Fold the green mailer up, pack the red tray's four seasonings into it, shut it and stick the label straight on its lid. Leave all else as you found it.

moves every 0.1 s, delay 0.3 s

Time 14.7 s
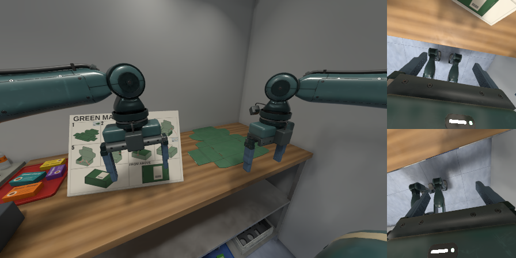C522 R551563332500600500592500538110e611510285 L468559318500600500593500537110e410515271 E478522

hold
E509502
E533509
E566518
E599526
E622532
E632535
E627534
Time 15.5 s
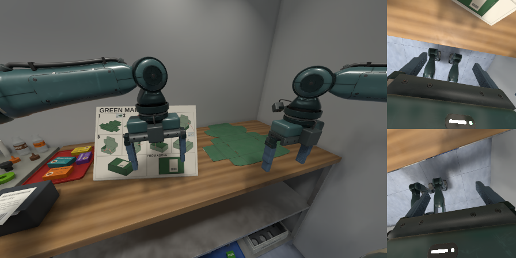C526 R573562317500600500599500516110e621509259 L490558323500600500599500515110e422513290 E491526

E607528
E574520
hold
hold
hold
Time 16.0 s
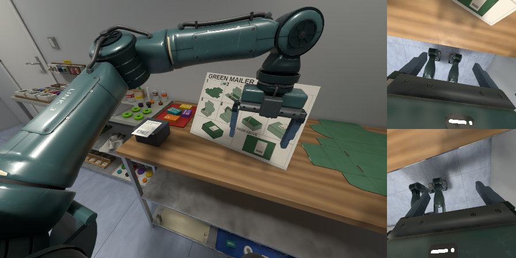C536 R613558255500600500588500453110e615505180 L550554311500600500588500452110e476510325 E528535

hold
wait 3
E492502
E469508
E437517
E403527
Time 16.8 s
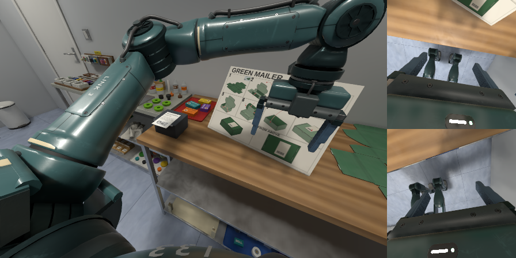C536 R613558252500600500587500451110e614505177 L552554309500600500586500450110e479509326 E530536

E379534
E370537
E376535
E398528
E433519
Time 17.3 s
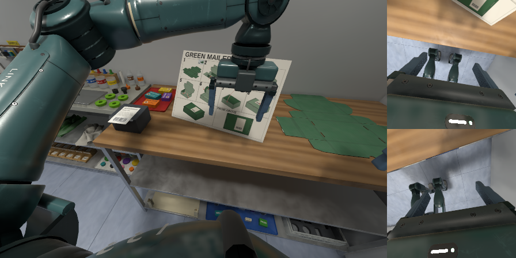C544 R589555304500600500600500498110e625502238 L507551325500600500600500497110e435506306 E501544

hold
hold
hold
hold
hold
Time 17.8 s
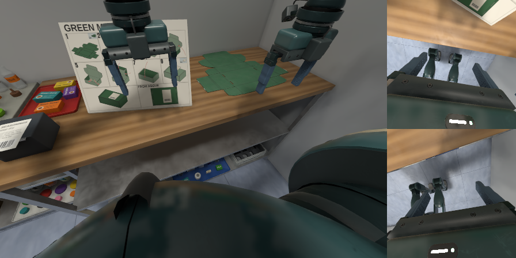C550 R556553332500600500594500533110e614500282 L473549323500600500595500532110e412504279 E481550

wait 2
R500498500 L500498500
R500493500e500493500 L500493500e500493500
R500487500e500487500 L500487500e500487500
R500482500e500482500 L500482500e500482500
R500478500e500479500 L500478500e500480500
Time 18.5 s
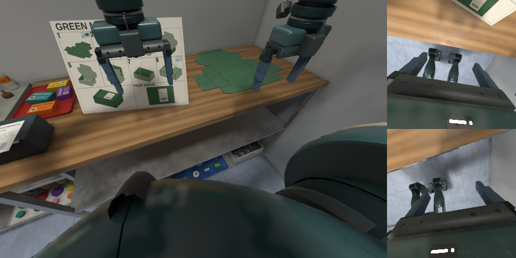C550 R555552332500600500594500534110e613500283 L472548323500600500594500533110e412504278 E480550

R500473500e499476499 L500473500e501476500
R500476500e499477500 L500476500e501477500
R500478500e500479500 L500478500e500478500
R500479500e500479500 L500480500e500479500
R500479500e500479500 L500479500e500479500
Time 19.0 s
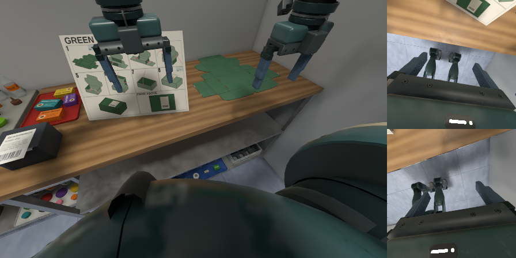C550 R555551333500600500594500534110e613499283 L472547323500600500594500533110e412504278 E480550

R500479500e500479500 L500479500e500479500
R500479500e500479500 L500479500e500479500
R500481500e500480500 L500481500e500480500
R500481500e500480500 L500481500e500481500
R500481500e500480500 L500481500e500481500
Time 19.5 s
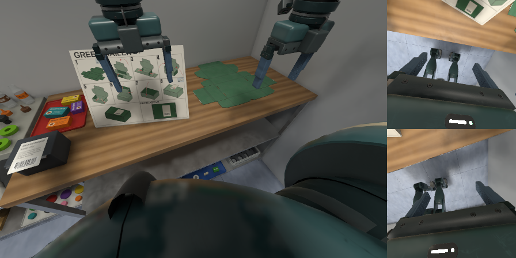C550 R555551333500600500594500534110e613499283 L472547323500600500594500533110e412504278 E480550

R500481500e500480500 L500481500e500480500
R500481500e500480500 L500481500e500480500
R500480500e500480500 L500479500e500480500
R500480500e500480500 L500479500e500480500
R500481500e500481500 L500481500e500480500
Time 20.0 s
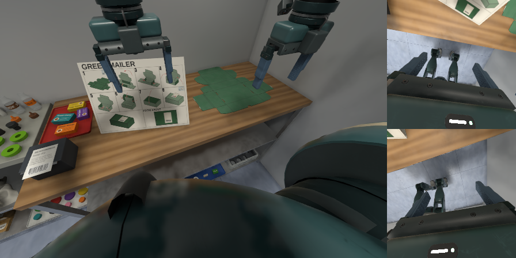C550 R555551333500600500594500534110e613499283 L472547323500600500594500533110e412504278 E480550

R500485500e501483501 L500486500e499482501
R500491500e501487501 L500491500e499487501
hold
R500499500
hold
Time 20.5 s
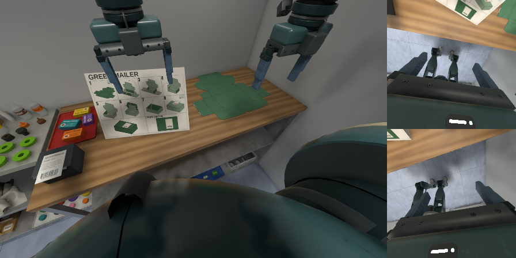C550 R555552333500600500594500534110e613500283 L472548323500600500594500533110e412504278 E480550

hold
hold
hold
R501500502
R503500506502501502500
R507500512504502504500
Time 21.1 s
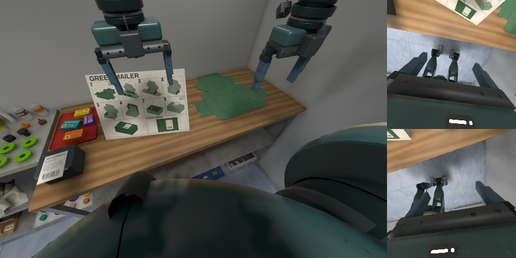C550 R555552333500600500594500534110e613500283 L472548323500600500594500533110e412504278 E480550

R511499517505503505500
R515500522506504506500
R518502527508505507500
R521504531509505508500
R524507534509505508500
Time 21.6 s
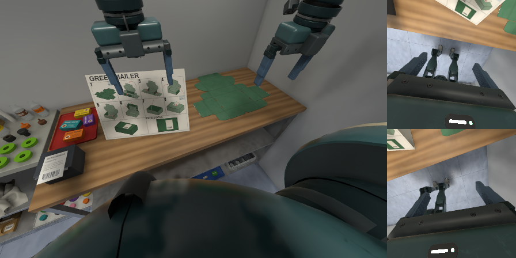C550 R560552340493599508595505530110e617506282 L472548323500600500594500533110e412504278 E480550

R525512537509506508500
R524518538509506508500
R522523539509506508500
R518528540508505507500e500554513
R511534541507504506500e492553517
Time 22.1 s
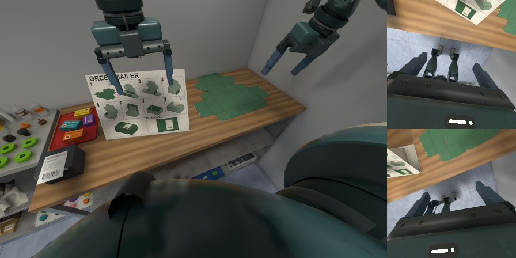C550 R574558358480595525597515521110e624526283 L472548323500600500594500533110e412504278 E480550

R502538541507503504500e486549520
R492539540506501502500e480546523
R483538539505499501500e474542526
R473537537505497500500e469537528
R465534535505496498500e466531528
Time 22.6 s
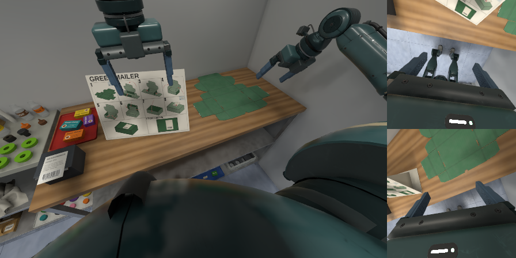C550 R577579382472588539596522518110e618554293 L472549323500600500594500533110e412504278 E480550

R458529532504494497500e462526528
R453523529505493496500e461520527
R451517526505493495500e461514525
R452512522505493494500e463510522 L500500500
R454507518505492494500e465506519
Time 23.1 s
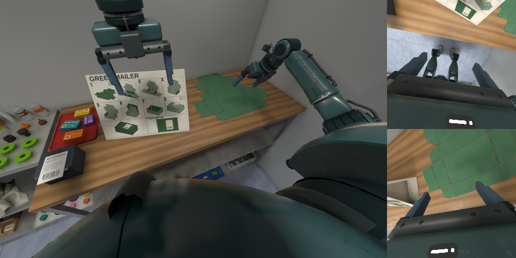C550 R559595398472586542594517528110e599570308 L472549323500600500594500533110e412504278 E480550

R459503515505493495500e469503515
R464500512505494495500e474501512
R471499508504495496500e479500509
R479499505503496497500
R488499503502498498500
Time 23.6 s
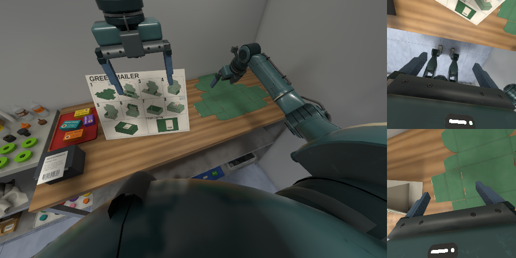C550 R536599408475585545591504542110e581573318 L472549323500600500594500533110e412504278 E480550

R494499501
hold
hold
hold
B500499500
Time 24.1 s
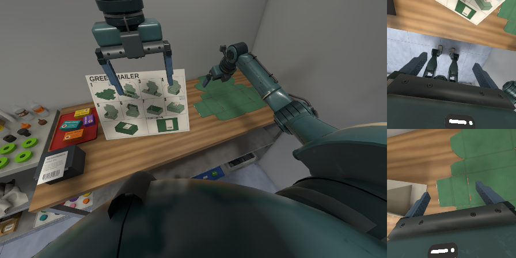C550 R529599409476585547589500545110e576573320 L472549323500600500594500533110e412504278 E480550

B501496500
B502491499
R501501501 B503487499
B504483498
B505480498
B506477498
B506474498
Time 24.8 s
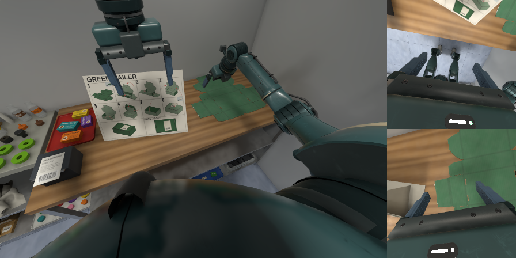C550 R529599409476585547589500545110e577573321 L472549323500600500594500533110e413504279 E480550

B507470497
B507468497
B508466497
B508464497
B509463496
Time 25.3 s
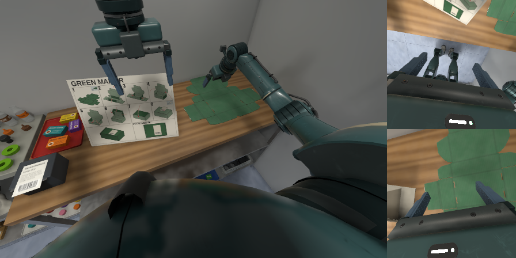C550 R529599409476585547589500545110e578573321 L472549323500600500594500533110e414504279 E480550

B509463496
B509462497
B509462497
B509462496
B509463496
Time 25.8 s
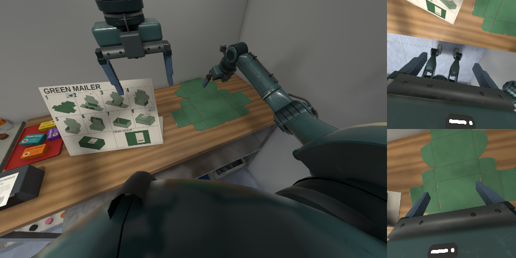C550 R529599409476585547589500545110e578573321 L472549323500600500594500533110e414504279 E480550

B508465497
B508467497
B507468497
B507471497
B506474498
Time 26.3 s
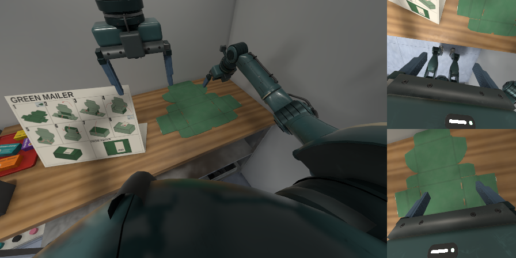C550 R529599409476585547589500545110e578573321 L472549323500600500594500533110e413504279 E480550

B506477498
B505480498
B504484498
B502488499
B502492500
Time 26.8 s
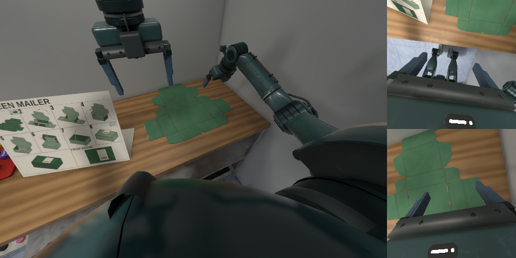C550 R529599409476585547589500545110e577573321 L472549323500600500594500533110e413504279 E480550

hold
hold
hold
hold
hold
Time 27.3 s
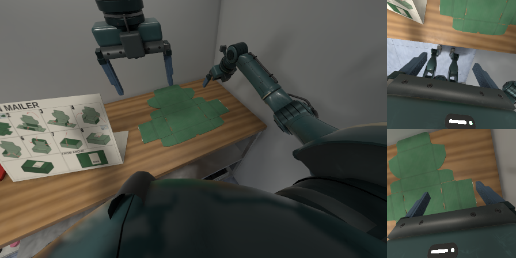C550 R529599409476585547589500545110e576573320 L472549323500600500594500533110e412504278 E480550

hold
hold
R498506505501500500460 L496507506502500501460
R495513511501500501460 L491516513503499502460
R491520518502500501460 L487525521505499502460
